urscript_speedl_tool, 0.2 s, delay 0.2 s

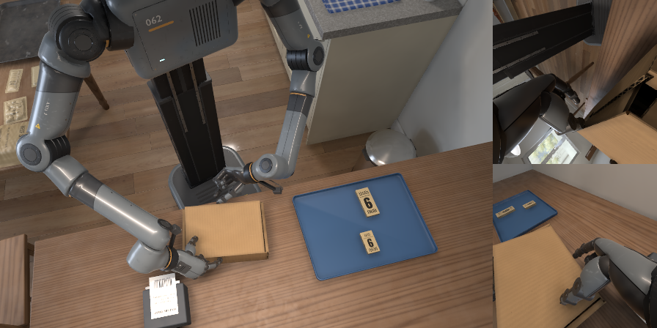R -152 1053 273, 22 77 60, 68 32 -66, 52, tips 15 2 125, 28 97 125, 6 44 75, -13 40 67. L -121 1053 450, -73 37 -58, 38 -48 -79, 17, tips 16 -22 124, 25 -69 124, 6 -43 75, -13 -40 66. Base. Camera 1147, -2 88 47, 100 3 0

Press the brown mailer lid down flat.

speedl(in_tool([-0.011, 0.000, 0.009, -0.18, 0.17, -0.15]), a=5) # right
rq_move(117) # right
set_thumb([0.002, -0.013, -0.001]) # right
set_index([0.000, 0.000, 0.000]) # right
set_middle([0.000, 0.000, 0.000]) # right
set_ring([0.000, 0.000, 0.000]) # right
speedl(in_tool([-0.023, -0.018, -0.062, 0.00, 0.00, 0.00]), a=5) # left
rq_move(208) # left
set_thumb([0.004, -0.025, 0.001]) # left
set_index([0.000, 0.000, 0.000]) # left
set_middle([0.000, 0.000, 0.000]) # left
set_ring([0.000, 0.000, 0.000]) # left
set_base([0.000, 0.000, 0.00])
